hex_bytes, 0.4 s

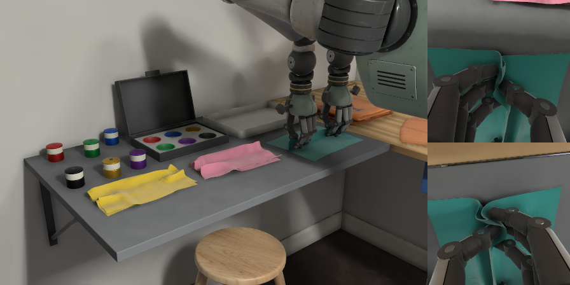R 366 460 1308, 0 100 0, 60 0 -80, 0, tips 0 -7 141, 23 -3 142, 0 10 147, -23 -5 144. L 240 459 1212, 1 100 -1, -60 2 80, 0, tips 0 9 145, 23 -9 142, 0 -8 148, -23 5 145. Base. Camera 479, 0 35 94, 100 1 0

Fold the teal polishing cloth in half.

7FC8296B3800800800FFF8008008008008008008008008008008008007FE7C96B67EE80380AFFF800800800800800800800800800800800800800800800
